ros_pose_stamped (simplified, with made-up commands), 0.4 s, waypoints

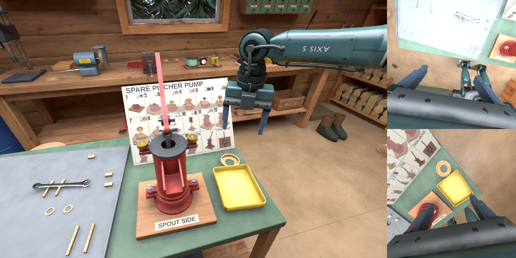R 495 -235 230, 0 -1 -100, -46 -89 1, 86. L 346 388 397, 0 0 -100, 0 -100 0, 110. Base. Head -11 34. Camera 116 -18 506, 81 -16 -57, -20 -98 0
right_pose: {position: {x: 0.4945, y: -0.2346, z: 0.2299}, orientation: {x: 0.971, y: -0.238, z: 0.002, w: 0.003}}
right_gripper: {position: 0.0859}
left_pose: {position: {x: 0.3464, y: 0.3882, z: 0.3970}, orientation: {x: 1.000, y: 0.001, z: -0.001, w: 0.000}}
left_gripper: {position: 0.1100}
base: {forward: 0.0000, left: 0.0000, turn_left: 0.000}
head: {pan: -0.199, tilt: 0.602}

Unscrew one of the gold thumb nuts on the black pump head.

right_pose: {position: {x: 0.4586, y: -0.1854, z: 0.2983}, orientation: {x: 0.916, y: -0.401, z: 0.001, w: 0.003}}
left_pose: {position: {x: 0.3463, y: 0.3883, z: 0.3972}, orientation: {x: 1.000, y: 0.000, z: 0.000, w: 0.000}}
base: {forward: -0.0001, left: -0.0001, turn_left: 0.000}
head: {pan: -0.198, tilt: 0.601}
